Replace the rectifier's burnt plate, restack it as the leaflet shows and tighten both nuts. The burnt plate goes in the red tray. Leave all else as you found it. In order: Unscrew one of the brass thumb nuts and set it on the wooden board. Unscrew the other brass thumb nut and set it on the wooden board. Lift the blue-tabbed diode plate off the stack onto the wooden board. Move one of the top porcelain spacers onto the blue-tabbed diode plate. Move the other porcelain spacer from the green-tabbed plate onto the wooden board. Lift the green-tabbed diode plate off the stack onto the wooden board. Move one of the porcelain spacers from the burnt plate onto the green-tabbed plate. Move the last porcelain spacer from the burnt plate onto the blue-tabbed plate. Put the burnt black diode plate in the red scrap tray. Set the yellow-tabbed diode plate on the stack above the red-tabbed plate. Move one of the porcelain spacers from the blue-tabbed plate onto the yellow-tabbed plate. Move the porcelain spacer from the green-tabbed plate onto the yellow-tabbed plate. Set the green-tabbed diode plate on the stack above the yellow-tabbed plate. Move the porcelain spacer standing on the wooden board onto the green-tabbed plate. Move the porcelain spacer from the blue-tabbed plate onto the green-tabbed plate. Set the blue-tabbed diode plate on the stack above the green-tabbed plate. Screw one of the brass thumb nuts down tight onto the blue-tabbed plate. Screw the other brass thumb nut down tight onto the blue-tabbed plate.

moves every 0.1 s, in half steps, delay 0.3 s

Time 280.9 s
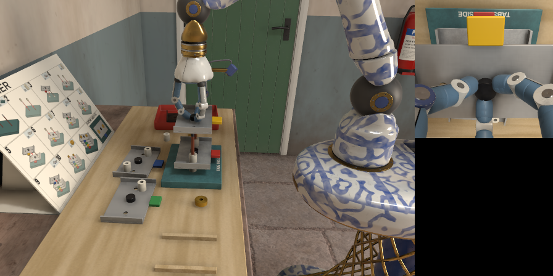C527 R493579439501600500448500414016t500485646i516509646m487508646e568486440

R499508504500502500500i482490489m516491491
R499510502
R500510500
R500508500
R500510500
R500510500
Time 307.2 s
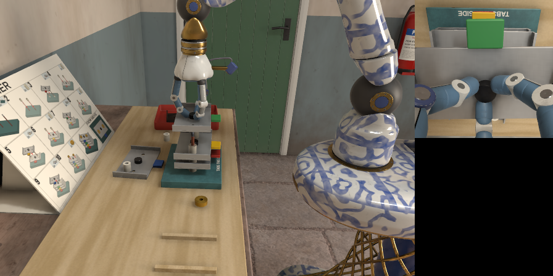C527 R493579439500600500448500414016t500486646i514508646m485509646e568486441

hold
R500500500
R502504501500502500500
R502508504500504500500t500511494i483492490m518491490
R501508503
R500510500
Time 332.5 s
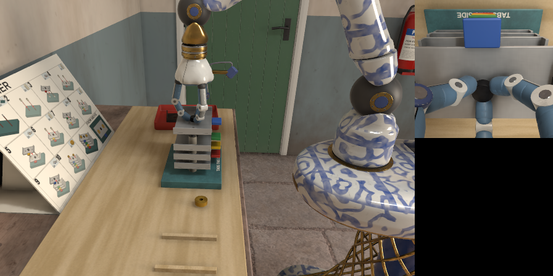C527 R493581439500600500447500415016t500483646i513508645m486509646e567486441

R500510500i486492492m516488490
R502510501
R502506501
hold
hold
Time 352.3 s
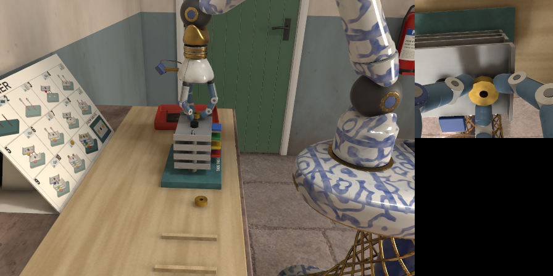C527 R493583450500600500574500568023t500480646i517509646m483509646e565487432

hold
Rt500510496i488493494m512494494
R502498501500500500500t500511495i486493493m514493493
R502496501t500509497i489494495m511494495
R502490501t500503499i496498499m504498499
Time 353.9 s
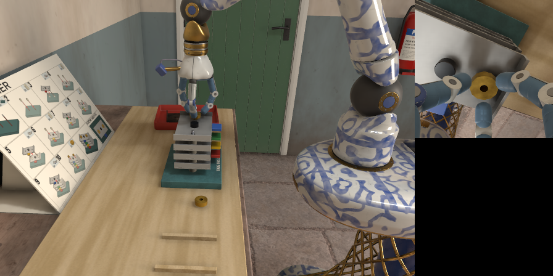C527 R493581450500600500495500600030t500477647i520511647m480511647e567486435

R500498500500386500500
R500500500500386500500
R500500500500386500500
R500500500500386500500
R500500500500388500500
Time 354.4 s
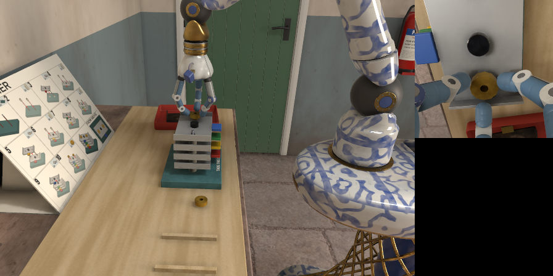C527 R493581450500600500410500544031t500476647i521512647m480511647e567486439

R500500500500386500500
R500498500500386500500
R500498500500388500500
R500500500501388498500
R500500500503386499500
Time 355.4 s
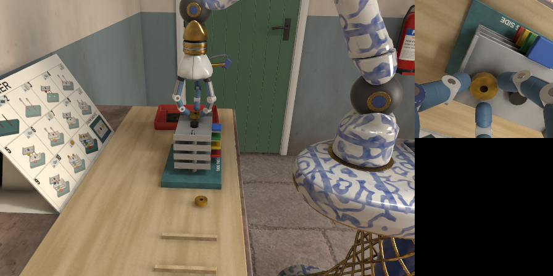C527 R493581451500600500510500401031t500476647i521512647m480511647e568486445

R500500500500394500500
R500500500500434500500
R500500500500476500500
hold
hold
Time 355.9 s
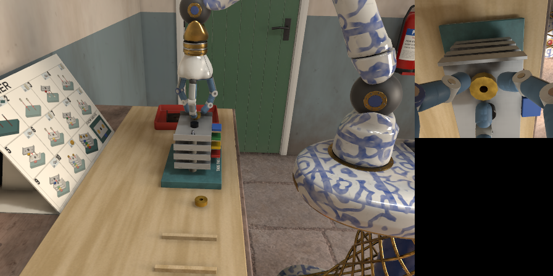C527 R493581450500600500585500447031t500476647i521512647m480511647e568487449

R502506501t500503500i498499500m503499500
R502510501500510500500t500505500i496498500m505498500
R500508500500550500500t500505500
R500504500500594500500t500501500i498499500m501499500
R500500500500616500500t500506497i494496497m508495496
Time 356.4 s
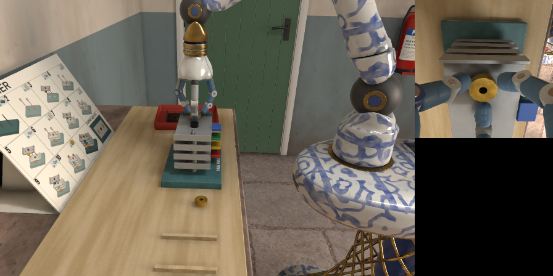C527 R493582450500600500585500448029t500478647i520511647m481511647e568487449

R500500500500620500500t500511494i486493492m514490491
R500500500500622500500t500515492i481490489m519487488
R500498500500620500500t500514493i482491490
R500498500500620500500i483491491m517487490
R501498503500620500500m516486490
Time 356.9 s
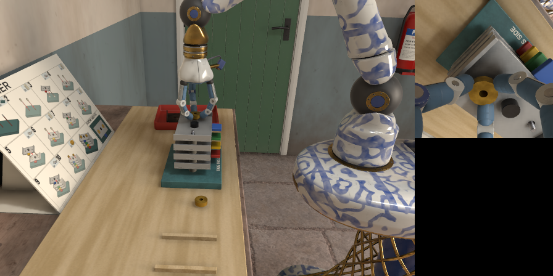C527 R493583450500600500500500400023t500480646i516509646m484511646e567486445

R501496503500620500500
R502496501500620500500
R502498501500620500500
R502498501500618500500
R502498501500618500500
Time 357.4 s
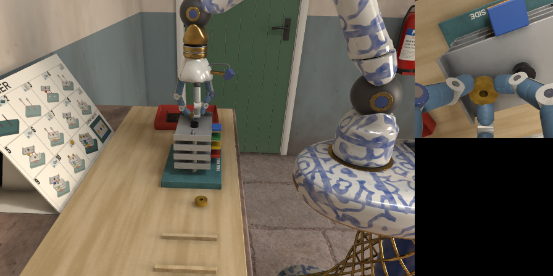C527 R493583450500600500410500457023t500481646i516510646m484511646e567486441

R502498501500620500500
R502496501499622502500
R502496501499622502500m515485490
R502498501500620500500
R502498501500620500500
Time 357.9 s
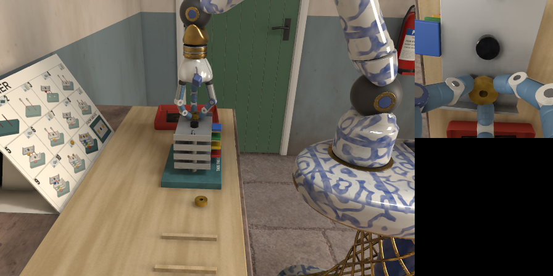C527 R493583450500600500415500553023t500481646i516510646m484511646e566486438

R503496499500620500500
R503496499500620500500
R503498499500620500500
R503496499499620502500
R501496498500620500500
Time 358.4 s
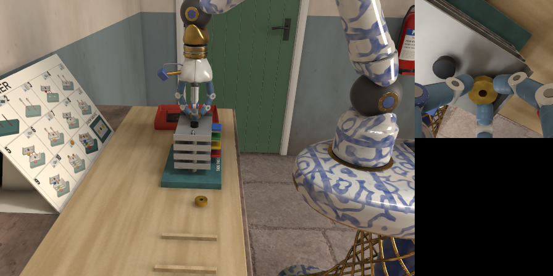C527 R493583451500600500522500598023t500480646i516509646m484510646e565487434

R501498498500620500500
R500498500500620500500
R500496500500614500500
R500496500500572500500
hold
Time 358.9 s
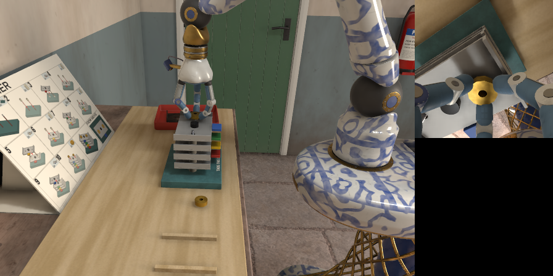C527 R493583451500600500597500523023t500480646i516509645m484510646e564487429

hold
Rt500510496i490494495m510488493
hold
hold
R498490499t500505498i495497498m506494497
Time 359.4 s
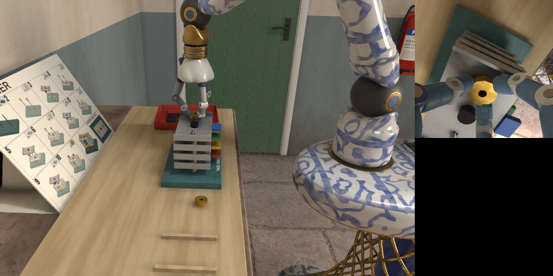C527 R493583450500600500600500491023t500480646i516510646m483510646e564488427

R498484499500492500500t500501500i499500500m501500500
R500486500500452500500t500499500i501500500m500501500
R500494500500406500500t500498500m499501500
R500500500500382500500i503501500m497502500
R500500500500378500500t500498500i503502500
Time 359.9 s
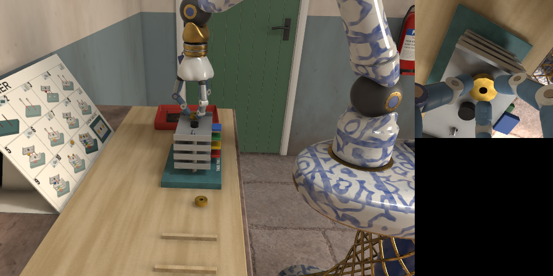C527 R493581450500600500600500506023t500480646i516510646m483510646e565487428

R502500501500380500500i503502500m498501500
R500500500500380500500
R500498500500382500500t500499500
R500498500500380500500
R500500500500380500500
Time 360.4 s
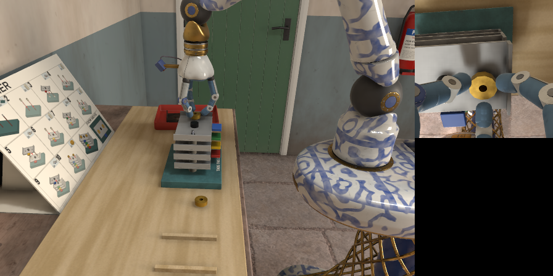C527 R493581450500600500539500592030t500477646i520512646m480512647e566486433

R500500500500380500500
R500500500500380500500
R500500500500380500500
R500498500500380500500
R500498500500382500500
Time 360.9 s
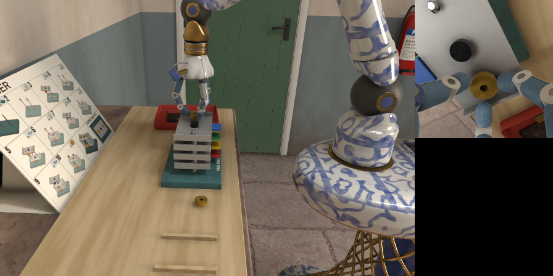C527 R493581450500600500434500575031t500476646i520512646m480512647e567486437

R500500500500380500500
R500500500501380498500
R500500500501380498500
R500500500500380500500
R500500500500380500500
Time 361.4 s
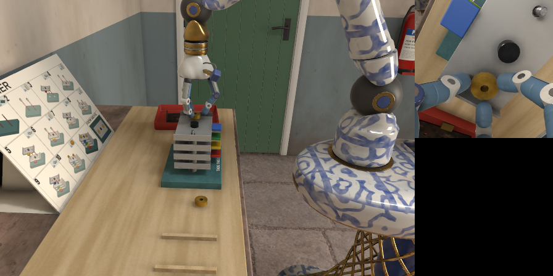C527 R493581450500600499401500485031t500476646i520512646m480512647e567486440

R500498500500378500500
R500500500500380500500
R500500500500382500500
R500500500500380500500
R500500500502380501500
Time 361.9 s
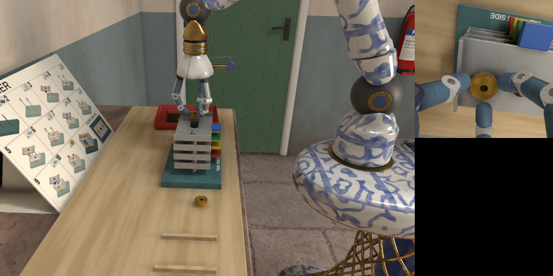C527 R493581450500600500482500402031t500476646i520512646m480512647e567486444

R502500501502380501500
R502500501500386500500
R500500500500432500500
R500498500500474500500
R501498498
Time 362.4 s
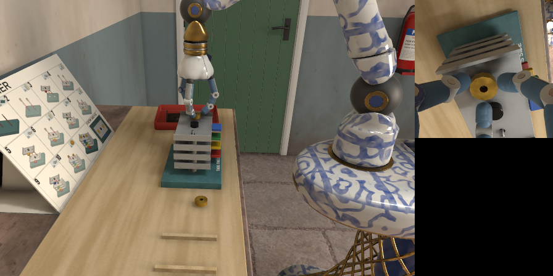C527 R493581450500600500580500439031t500476646i520512646m480512647e568486448

hold
Rt500502500i499499500m502499500
R500506500t500504500i497498500m504497500
R500512500500510500500
R500510500500550500500t500504500i497498500m503498500
R500504500500594500500t500501500i500499500m502499499
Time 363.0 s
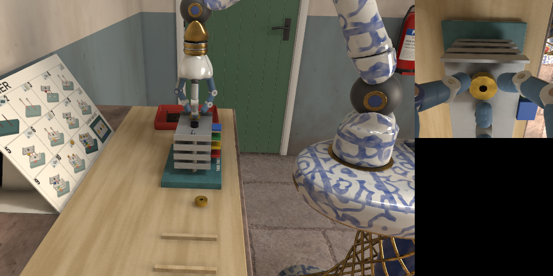C527 R493581450500600500586500449028t500478646i519511646m481511647e568486448

R500500500500616500500t500506497i492496496m509495495
R500500500500620500500t500512494i485492492m516489491
R501500503500620500500t500515493i482491490m518486489
R501498503500620500500
R501498503500620500500
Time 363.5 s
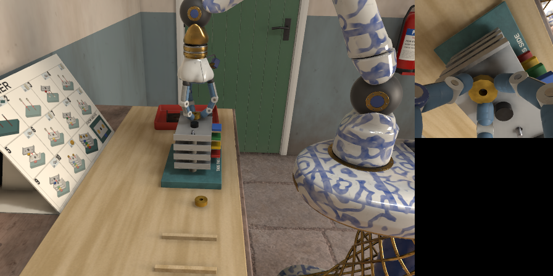C527 R493583450500600500523500403023t500480646i517510645m484511646e567486445

R502498501500620500500
R502498501500620500500
R502498501499620502500
R502498501499620502500
R502498501498620499500m516485489
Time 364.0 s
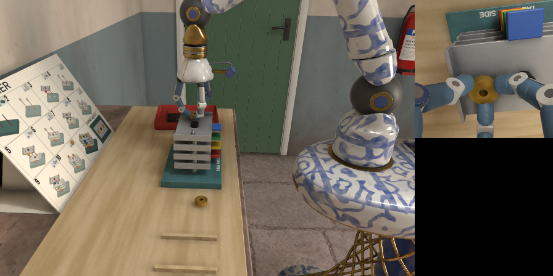C527 R493583450500600500422500438023t500481646i516510645m484511646e566486442

R502498501498620499500
R502498501500622500500
R502498501500620500500
R502498501500620500500
R503498499500622500500
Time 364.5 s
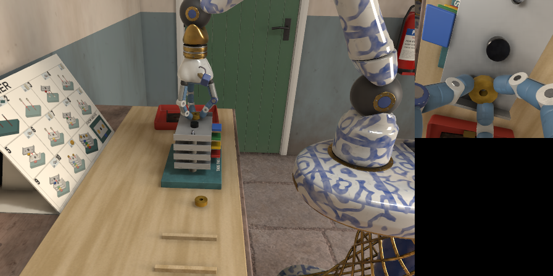C527 R493583450500600500410500543023t500480646i516510645m484511646e566486438

R503498499500620500500
R503498499500620500500
R503498499500618500500m515485489
R501498498500620500500
R500498500500620500500
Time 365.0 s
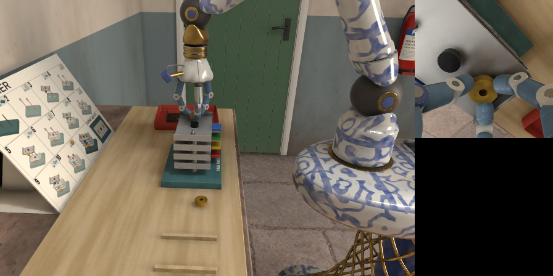C527 R493583450500600500489500599023t500480646i516510645m484511646e566487435

R500498500500620500500
R501498498502620501500
R501498498502620501500
R500498500500610500500
R500496500500570500500
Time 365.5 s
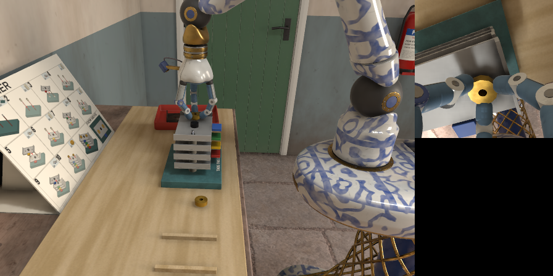C527 R493583450500600500590500543022t500480646i516510645m484510646e565487430

Ri485491492m516485490
R500498500500504500500
hold
R500496500t500511495i489493494m513489493
R500490500t500504498i496498498m504496498
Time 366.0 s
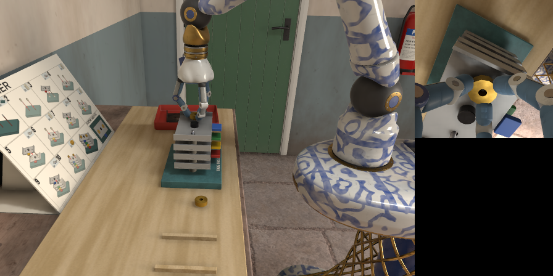C527 R493583450500600500600500491023t500480646i516510645m483510646e564488427

R500484500500492500500t500499500i501500500m499500500
R500486500500450500500t500499500i501500500m499500500
R500496500500406500500t500497501i503501501m498501500
R499500502500386500500i503502501m497502500
R500500500500382500500t500498500i503501501
R500500500500378500500i503501501
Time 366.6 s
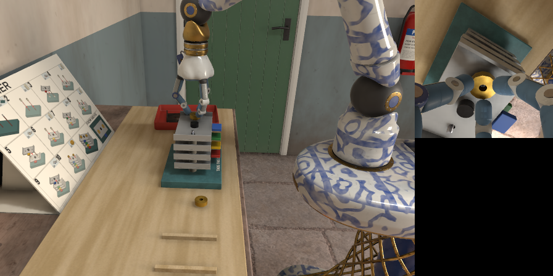C527 R493581450500600500599500517024t500479646i516510645m483510646e565487429

R500500500500378500500t500499500m499501500
R502498501500380500500
R502498501500380500500
R500500500500380500500
R499500502500380500500i501500500
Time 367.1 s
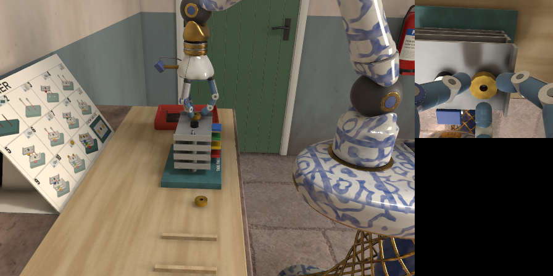C527 R493581450500600500528500596030t500477646i520512646m480511646e566486434

R500500500500380500500
R500500500500380500500
R500500500500380500500
R500498500500380500500
R500498500500380500500
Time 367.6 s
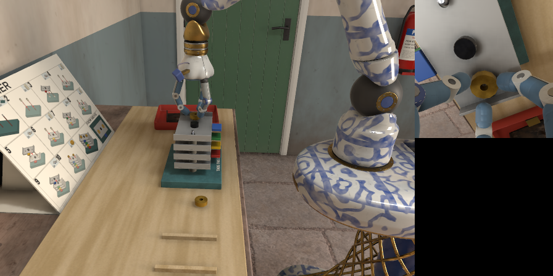C527 R493581450500600500426500567031t500476647i520512647m480512646e567486437

R500500500500380500500
R500500500500380500500
R500500500502378501500
R500500500502380501500
R500500500501382498500
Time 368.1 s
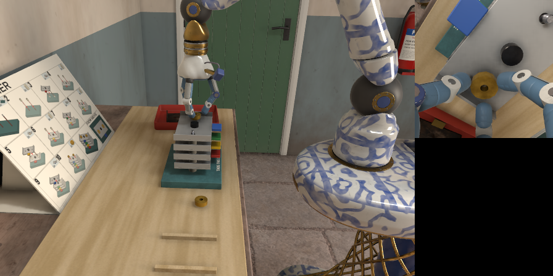C527 R493581450500600499407500463031t500476647i521512647m480512646e567486441

R500498500501382498500
R500500500500380500500
R502500501500380500500
R500500500500380500500
R500500500500380500500
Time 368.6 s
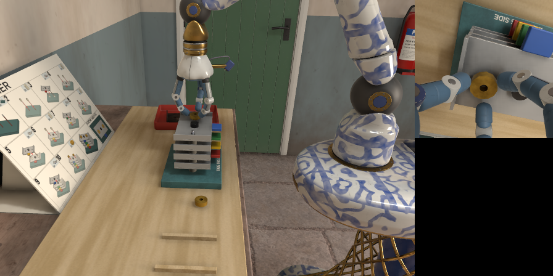C527 R493581450500600500493500400031t500476647i521512647m480512646e568486445

R500500500500388500500
R500500500500430500500
R500500500500474500500
hold
hold
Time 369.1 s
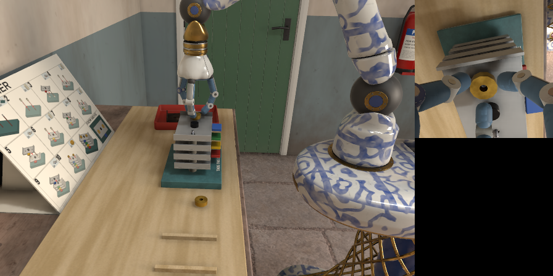C527 R493581450500600500583500445031t500476647i521512647m480512646e568487448

R500506500t500503500i498499500m502499500
R500510500500508500500t500505500i496498500m504498500
R500508500500550500500t500505500i496498500
R500504500500594500500t500501500i499500500m501500500
R500500500500614500500t500505497i493497496m507495496
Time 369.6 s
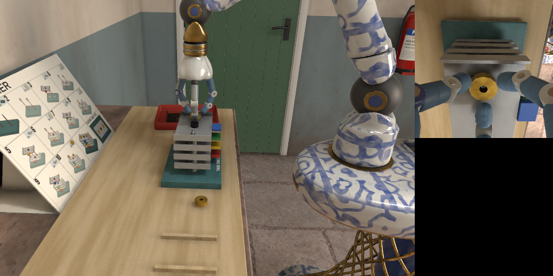C527 R493582450501600500585500447028t500479647i519511647m481511646e567487448

R500500500500620500500t500511494i485493492m514490492
R502498501500622500500t500515492i482490489m517487489
R502498501500620500500t500514493i484490491
R500498500500620500500
R500498500500622500500m516487490
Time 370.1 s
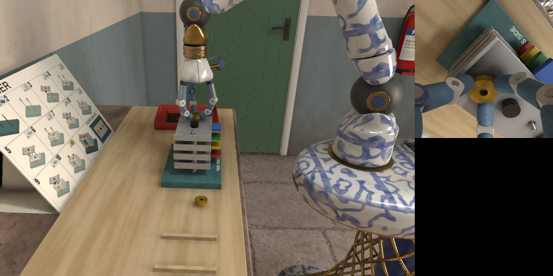C527 R493583450500600500500500400023t500481646i516510645m483511646e567486445

R502498501500622500500
R502498501500620500500
R502498501500620500500
R502498501500620500500
R502498501500620500500
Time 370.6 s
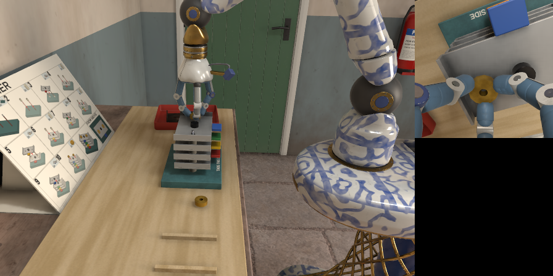C527 R493583450500600500415500447023t500481646i516510645m484511646e567486442

R502498501500622500500
R502498501499622502500m515486491
R502498501499620502500
R502498501500620500500
R503498499500620500500
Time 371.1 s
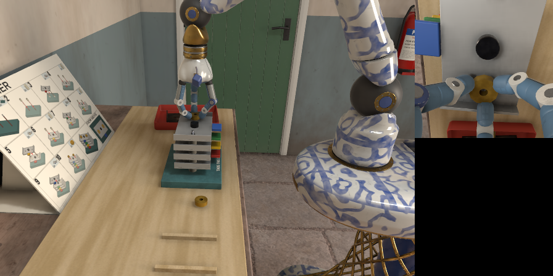C527 R493583450500600500422500562023t500480646i516510645m484511646e566486437

R503498499500620500500
R503498499500620500500
R501498498500618500500
R500498500500620500500i485491492m514486490
R500498500500620500500
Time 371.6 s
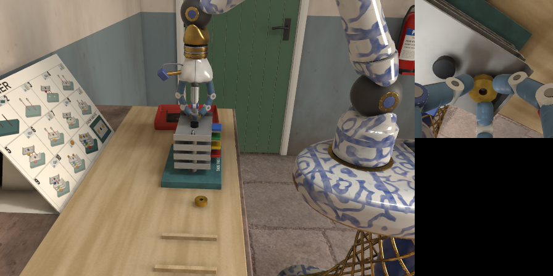C527 R493583451500600500522500597023t500480646i516509645m484510646e565487433

R500498500500620500500
R500498500499622502500
R500498500500612500500e496506473
R500498500500570500500
R498498499500526500500
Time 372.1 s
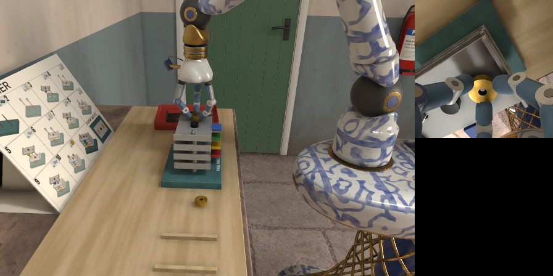C527 R493583450500600500597500523023t500480646i516509645m483510646e564487428

hold
hold
R500490500t500511496i490492495m512490493
R500484500500490500500t500504499i496497499m504496498
R500488500502448501500t500499500i501500500m499500500
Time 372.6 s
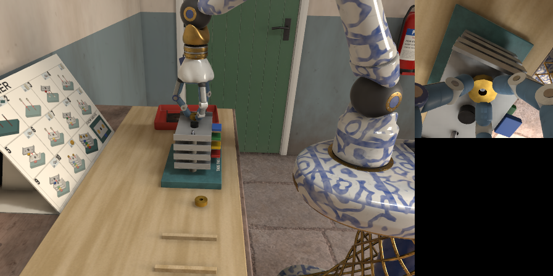C527 R493583450500600500600500490023t500480646i516509645m483510646e564488426

R497496501502404501500t500493501i503503500m497504501
R499498502500386500500m496504501
R502498501500380500500t500497501i504502501m496503501
R500500500500380500500t500498501i504502501
R500500500500378500500
